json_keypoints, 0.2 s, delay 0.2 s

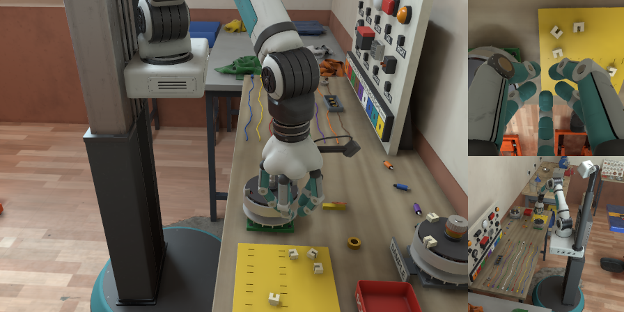R 347 -508 116, 9 2 -100, -86 -51 -8, 25, tips 0 -24 146, 18 -6 146, 11 16 146, -11 16 146, -19 -6 146. Base. Camera 235 -1089 565, 1 86 -51, 100 -1 0
{"arm": {"points": [336.5, -510.8, 235.3, 366.3, -496.9, 117.6, 327.3, -519.9, 113.8], "thumb": [0.0, -23.6, 146.2], "index": [18.3, -6.3, 146.1], "middle": [11.3, 15.7, 146.3], "ring": [-11.5, 15.6, 146.2], "little": [-19.0, -6.4, 146.0]}, "base": [0.0, 0.0, 0.000]}

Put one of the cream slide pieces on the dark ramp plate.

{"arm": {"points": [337.2, -525.3, 222.2, 364.7, -518.2, 104.5, 334.8, -527.8, 101.2], "thumb": [0.0, -17.9, 144.9], "index": [13.2, -4.6, 143.8], "middle": [8.4, 11.2, 144.1], "ring": [-8.3, 11.6, 143.8], "little": [-13.6, -4.6, 143.7]}}
